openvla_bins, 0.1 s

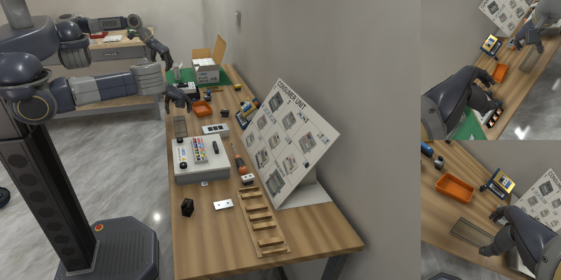R -145 -134 1199, 4 83 55, 99 -12 11, 76, tips 15 1 125, 24 92 125, 6 92 125, -10 40 66, -21 39 60. L -238 -356 1309, 4 83 56, -96 -12 25, 37, tips 15 -21 124, 24 -72 126, 6 -73 125, -10 -40 66, -21 -39 59. Base. Camera 656, -4 -83 -56

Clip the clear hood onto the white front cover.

128 134 133 128 128 128 204 128 128 128 128 128 128 128 128 128 128 128 128 128 128 128 128 128 128 128 128 128 98 128 128 128 128 128 128 128 128 128 128 128 128 128 128 128 128 128 128
